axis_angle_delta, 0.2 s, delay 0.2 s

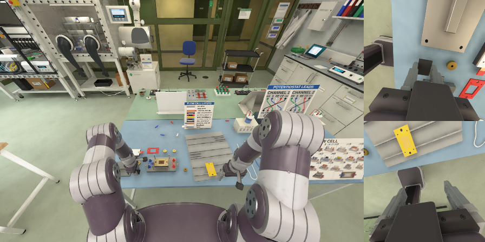R 289 -261 187, 1 0 -100, 0 -100 0, 94. L 393 308 43, 0 -1 -100, 100 0 0, 31. Base. Camera 25 0 868, 72 -1 -69, -1 -100 0

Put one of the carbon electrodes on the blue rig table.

right position: 0.0 0.0 0.0
left position: 0.0 0.2 -2.9; rotation: 0.87 -0.49 -0.01 0.6; gripper: 2.8
base: 0.0 0.0 0.0
